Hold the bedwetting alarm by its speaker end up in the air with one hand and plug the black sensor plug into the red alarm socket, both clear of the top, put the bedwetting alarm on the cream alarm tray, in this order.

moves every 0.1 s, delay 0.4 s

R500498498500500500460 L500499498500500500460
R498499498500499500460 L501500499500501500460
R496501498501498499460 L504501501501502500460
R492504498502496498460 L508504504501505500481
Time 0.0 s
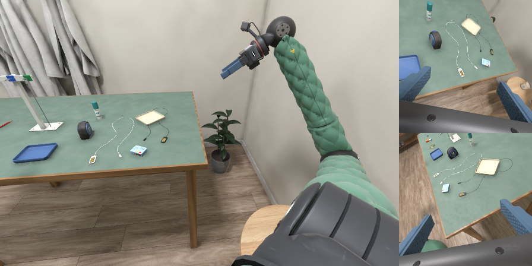C534 R522542416421561505516512598110e627606365 L369545349544562565590476463110e328597224

R487507497503494497460 L512508506502508500500
R482511496503492496468 L516512509502511500500
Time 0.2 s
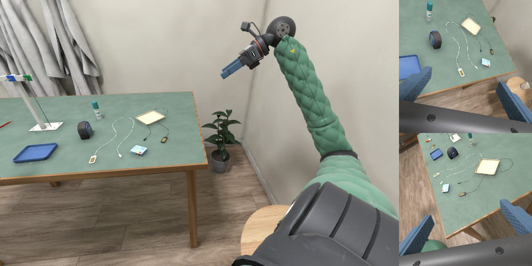C534 R521542415421561505516513598094e627606365 L369545349544562565589476462085e328598224

R479513495504490496500 L520516511503513500500
R475516495505488495500 L525518514503516500500
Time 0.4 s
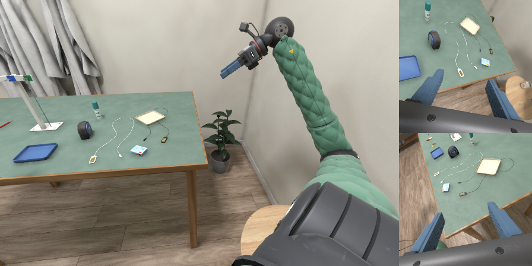C534 R520543415422562503513511599063e627605365 L371546351546561564588477459070e329599226

R471519495506485494500 L528521515503518500500
R469519495507484493500 L528520516503518500500
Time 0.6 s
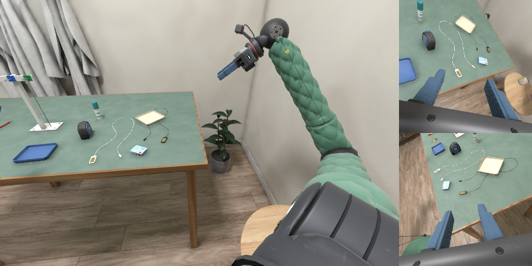C534 R516546415424565500508509599031e628603366 L374549353551561561585477452066e331601228

R468520495507485493500 L528522516504518499500
R474516496506488494500 L523517512503515499500
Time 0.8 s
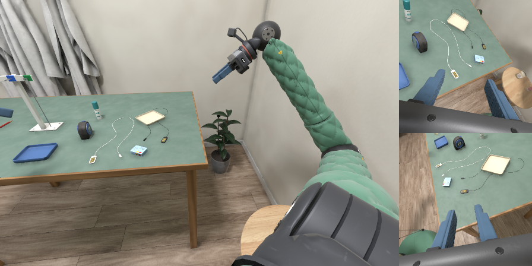C534 R511550414426567496499505600031e628599368 L379553356557559556579478442066e333604232

R482512496504491496500 L518513508502512500500
R488507497503493497500 L512507505502508500500
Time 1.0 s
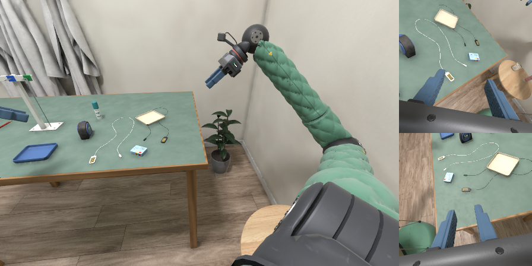C534 R504555413431572491487501599031e629592370 L385558359565558549570480432066e337607237

R489506497503494497500 L511507505502507500500e511508514
R489506497503495497500e497477507 L510507505502507500500
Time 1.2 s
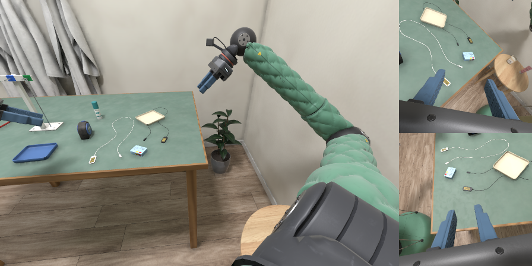C534 R499558413434575488480498598031e629588371 L390561362570557544563481425066e338608239

R489508497503495498500e488500510 L511508505502507500500
R487509498504493497500e477520516 L512510507502508500500
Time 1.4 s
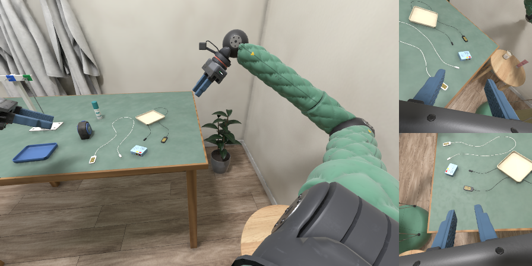C534 R496560412437577486474496596031e630580372 L393564364573556539557482420066e341610243

R486509498504492496500e467534520 L514511508502510500500
R484510497504492496500e464535520 L516512508502511500500
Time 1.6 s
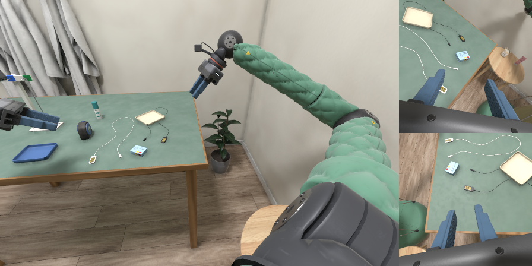C534 R493562412440579485470495595031e631573374 L395566365575556536553483417066e342612245

R479514496505490495500e458535521 L519515510502513500500
R474517496507487493500 L524519513503516500500
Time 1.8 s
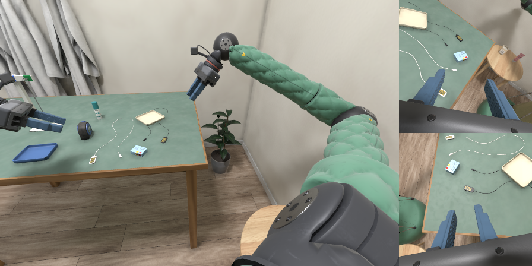C534 R490565412443580484464493593031e627573377 L398568367577555532547484413066e345613249

R470519496507486492500 L525521515504517500500
R469520497508486492500 L526521515503518500500
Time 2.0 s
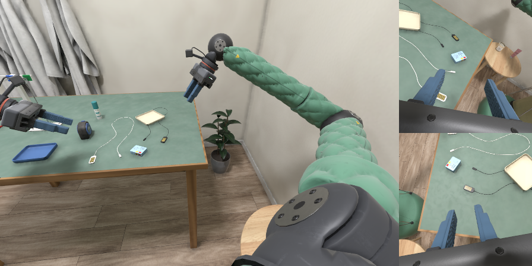C534 R487567412446583483458492591031e620579380 L401571369579555526540486409066e348614252

R468520496508485492500e455510519 L527521514503518500500
R469520496508485492500e460501518 L528521515504518500500e521495530
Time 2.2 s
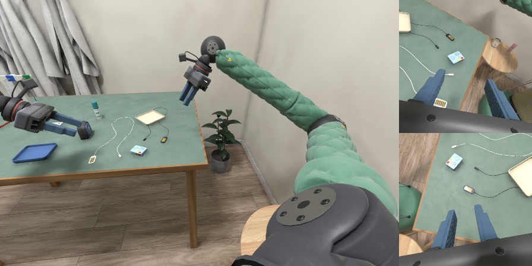C534 R481571411452586482449490586031e611586385 L406575372582554518529487405066e352615257

R473517497508487492500e467494515 L527522515504518500500e515487527
R476515498507489493500e474489513 L525521515504518500500e511481526
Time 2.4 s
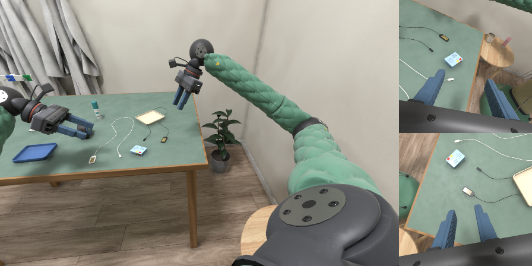C534 R475576411459590482440489579031e601590389 L412580375584554508516490402066e356616263

R480512498506490494500e477491511 L524520514504517500500e509475526
R484511498505492495500e479495508 L522519513503515500500e507472525
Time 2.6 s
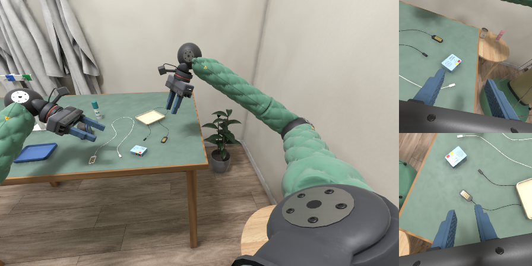C534 R468581410467593483431488571031e593590393 L418585378585553498503492400066e360615269

R487507498503494497500e484495506 L519516512503513500500e511478524
R491504499502496498500e490495505 L515513509503511500500e512483522
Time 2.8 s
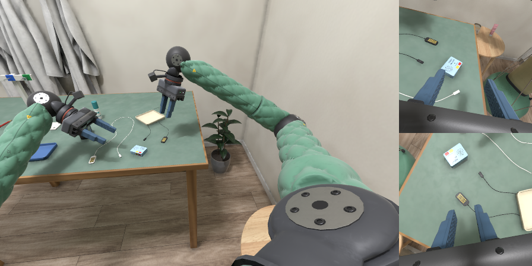C534 R463584410474595485424489564031e588587396 L423590382584553488489495401066e362611274

Re494498503 L512509506502508500500e510485517
R499498498 L506504503501505501500e506487511
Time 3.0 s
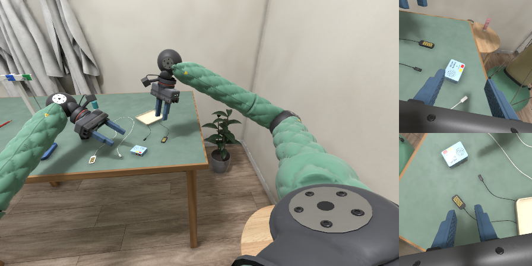C534 R459587410478597487420490559031e584585397 L428595385582553479478497403066e363606278

L503501501e505492508
hold
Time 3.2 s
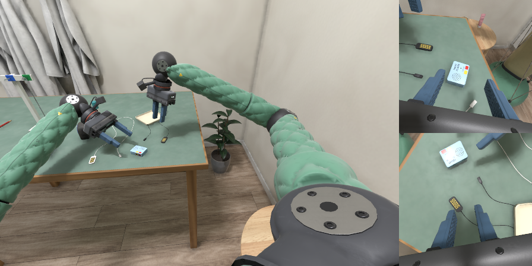C534 R457588410480597488418491557031e583584398 L431598387581554475471499404066e364603280

hold
hold
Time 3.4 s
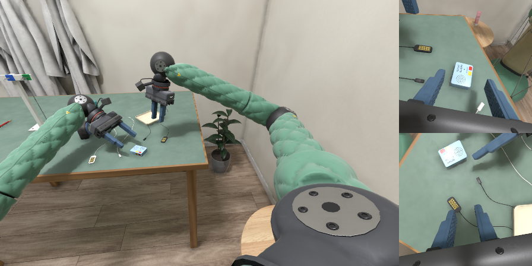C534 R457589410481597488418491556031e582583398 L433599388579554471466499406066e366600283

hold
hold
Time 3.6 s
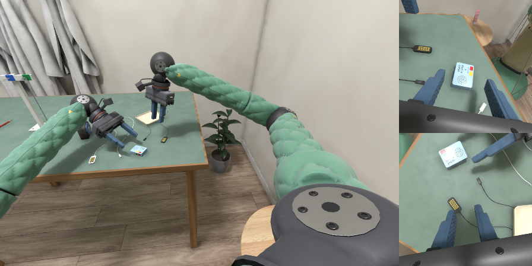C534 R457588410481597488418491556031e582583398 L433600389578554470465499406066e366598284

L500497498
R500497497 L500497497
L500497497
R500497498
hold
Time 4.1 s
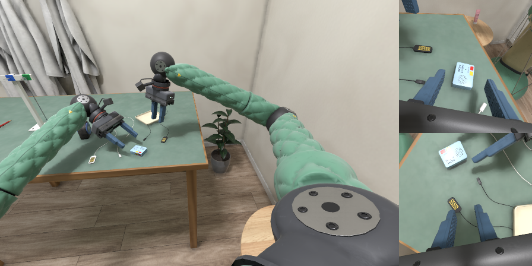C534 R457588410481597488418491556031e582583398 L433600389578555470465499406066e366598284

hold
L501500499501500500492
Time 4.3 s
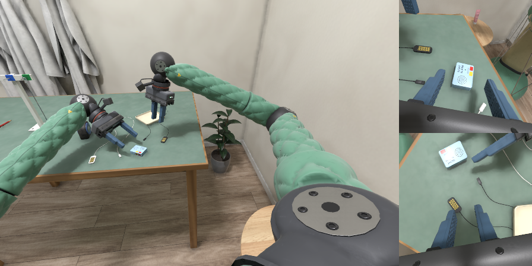C534 R457588409481597488418491556031e582583398 L433600388578555470465499406066e365598284

L502502498
L504505498
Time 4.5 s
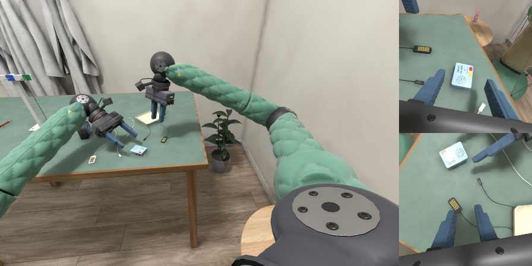C534 R457588409481597488418491556031e582583398 L433599388578555470465499406066e365598284

L505508497
L507511497
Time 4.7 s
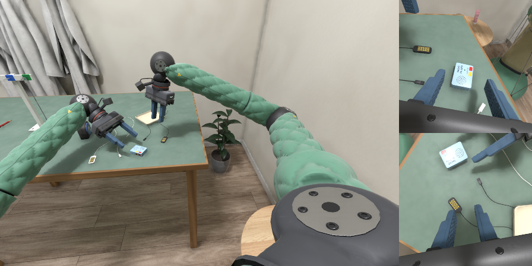C534 R457588409481597488418491556031e582583398 L433600388578555471465500406063e365598284

L507513497
L506512497
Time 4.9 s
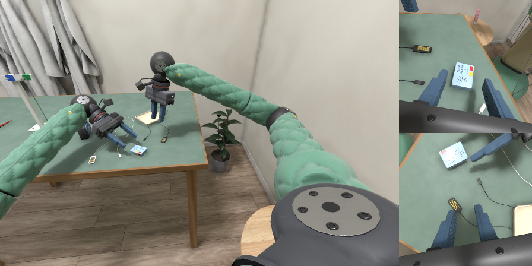C534 R457588409481597488418491556031e582583398 L434600388578555471465500406058e365599284

L505510497
L504507498
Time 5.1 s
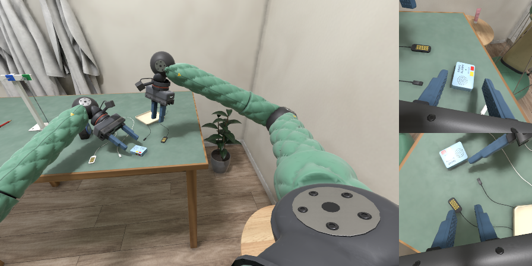C534 R457588409481597488418491556031e582583398 L435603388578555471465500406058e366600283

L503504498
hold
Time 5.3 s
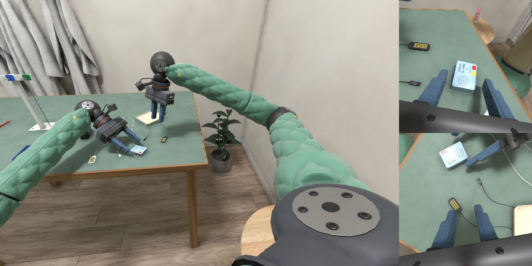C534 R457588409481597488418491556031e582583398 L437606387578555471465500406058e366603283

hold
L500498499500500499460
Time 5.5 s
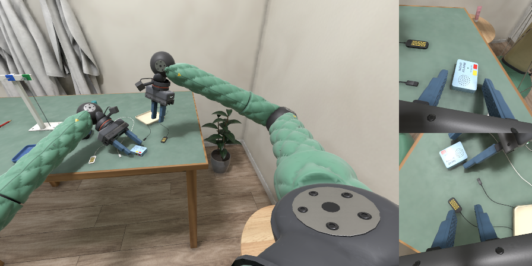C534 R457588409481597488418491556031e582583398 L438608387578555471465500406058e367604282

L500498499500500499460
L500499499501500500460
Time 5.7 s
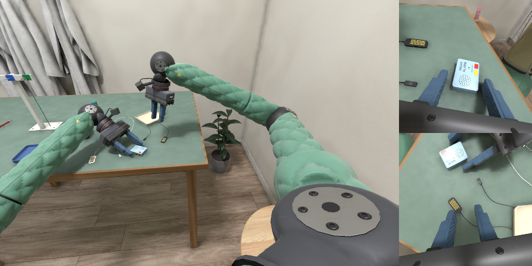C534 R457588409481597488418491556031e582583398 L438609387578555471465500406058e367604282

L500499499501500501460
L500499499500500500490
L500499499500500500490
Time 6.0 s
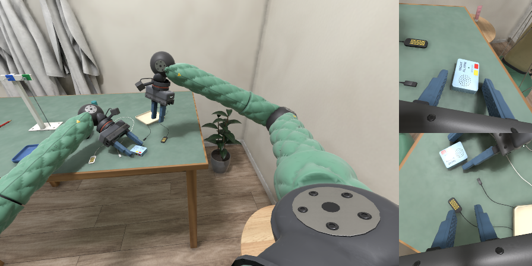C534 R457588409481597488418491556031e582583398 L438609387579554471465500406058e367604282

L500499498500500500490
hold
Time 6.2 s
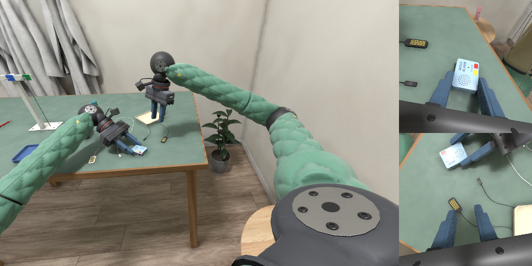C534 R457588409481597488418491556031e582583398 L438609387579554471465501406039e367604282

hold
hold
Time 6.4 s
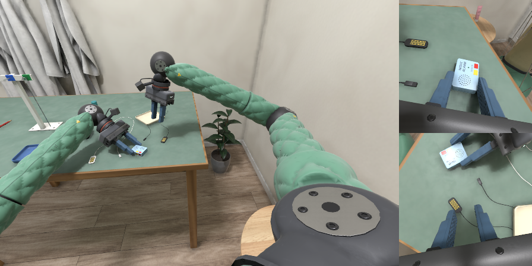C534 R457588409481597488418491556031e582583399 L438609387579554471465500406039e367604282

hold
L500496499
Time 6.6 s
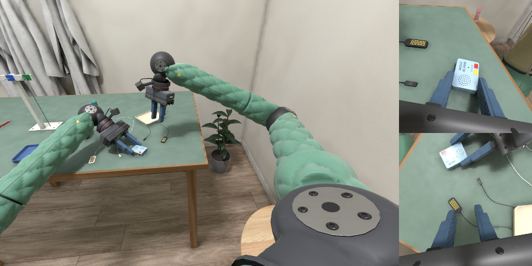C534 R457588409481597488418491556031e582583398 L438609387579554471465500406039e367604282

L500492499
L500485499
L499480500
L497476504502498500500
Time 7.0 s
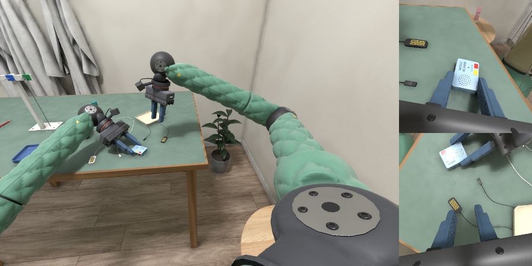C534 R457588409481597488418491556031e582583398 L438609387579554471465500406039e367604282

L494475510504495499500
R499499499 L490478518506493499500
